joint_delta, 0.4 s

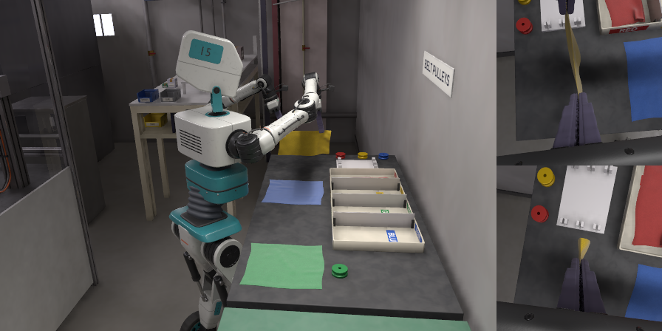R joints 106 1 -87 45 -92 95 87, 628 -43 204, 23 -3 -97, -67 -73 -14, 2. L joints 91 32 -65 101 -94 96 25, 502 74 205, 28 -26 -93, -68 -73 0, 2. Torso joints 374. Base. Camera -899 -1537 844, 55 76 -36, 80 -60 -5

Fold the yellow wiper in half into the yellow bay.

R499502500502500499499498 L501498499498499501501498 B501500478
